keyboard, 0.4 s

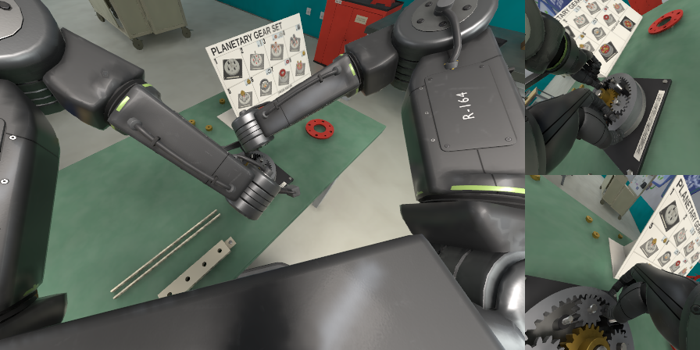R -50 425 362, 2 100 2, -22 -1 97, 9, tips 12 24 105, 13 55 105, 6 37 62, -8 34 56, -18 32 50. L -22 426 232, 2 100 2, 22 2 -98, 8, tips 13 -25 104, 13 -53 104, 5 -38 53, -9 -36 47, -18 -35 42. Base. Head -13 57. Camera 485, 0 84 54, 100 0 0

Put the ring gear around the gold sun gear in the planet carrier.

R> r9 L> x1 index 0 1 1
